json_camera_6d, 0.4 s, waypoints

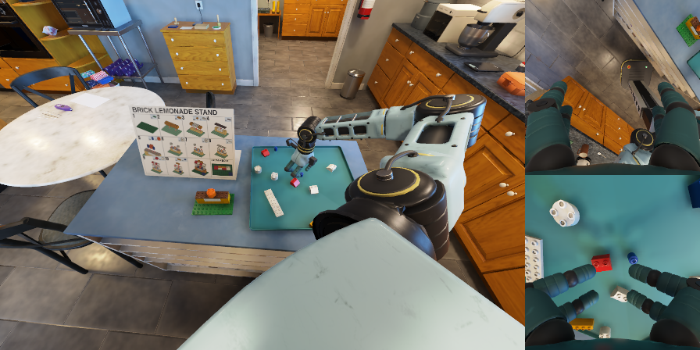R 154 -12 742, -1 61 79, 77 -50 39, 34, tips 19 -25 110, 19 25 109, -19 25 109, -19 -25 109. L -465 114 15, 0 61 79, 75 -52 40, 112, tips 19 66 131, 19 -66 131, -19 -66 131, -19 66 131. Base. Head -41 52. Camera 646, 0 -61 -79
{"right": {"position": [0.154, -0.012, 0.742], "rotation": [-0.634, -0.614, 0.470, 0.773, -0.499, 0.391], "gripper": 0.034, "thumb": [0.019, -0.025, 0.110], "index": [0.019, 0.025, 0.109], "middle": [-0.019, 0.025, 0.109], "ring": [-0.019, -0.025, 0.109]}, "left": {"position": [-0.465, 0.114, 0.015], "rotation": [-0.661, -0.594, 0.458, 0.750, -0.525, 0.402], "gripper": 0.112, "thumb": [0.019, 0.066, 0.131], "index": [0.019, -0.066, 0.131], "middle": [-0.019, -0.066, 0.131], "ring": [-0.019, 0.066, 0.131]}, "base": [0.000, 0.000, 0.000], "head": [-0.722, 0.915]}

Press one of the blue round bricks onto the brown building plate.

{"right": {"position": [0.191, -0.005, 0.768], "rotation": [-0.538, -0.671, 0.511, 0.843, -0.424, 0.331], "gripper": 0.034, "thumb": [0.019, -0.026, 0.109], "index": [0.019, 0.026, 0.109], "middle": [-0.019, 0.026, 0.109], "ring": [-0.019, -0.025, 0.109]}, "left": {"position": [-0.466, 0.114, 0.016], "rotation": [-0.661, -0.593, 0.459, 0.750, -0.525, 0.401], "gripper": 0.112, "thumb": [0.019, 0.066, 0.131], "index": [0.019, -0.066, 0.131], "middle": [-0.019, -0.066, 0.131], "ring": [-0.019, 0.066, 0.131]}, "base": [0.000, 0.000, 0.000], "head": [-0.719, 0.915]}
